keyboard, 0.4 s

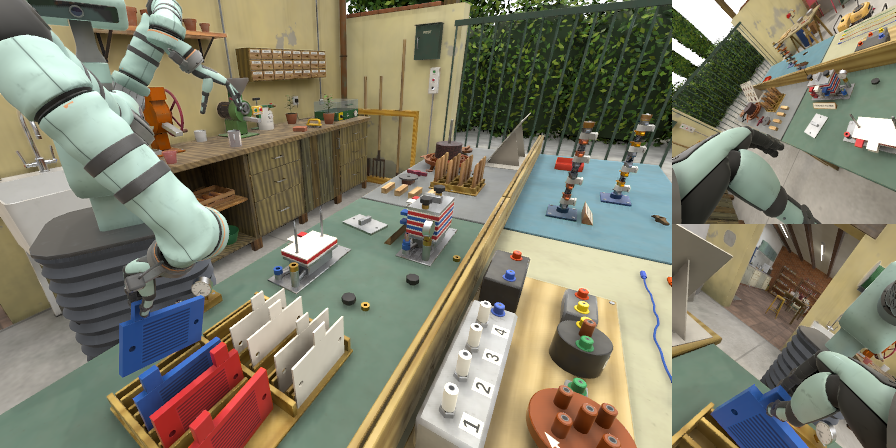R -332 341 406, -27 96 -10, -82 -17 55, 6, tips 12 31 105, 16 49 107, 3 49 107. L -321 85 925, -2 100 1, -86 -1 -52, 81, tips 13 10 103, 18 -89 104, 3 -90 105. Base. Camera 537, -1 44 90, 100 3 0

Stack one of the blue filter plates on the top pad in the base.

R> d13 r33 w88 k7 e3 j3 x6 L> d1
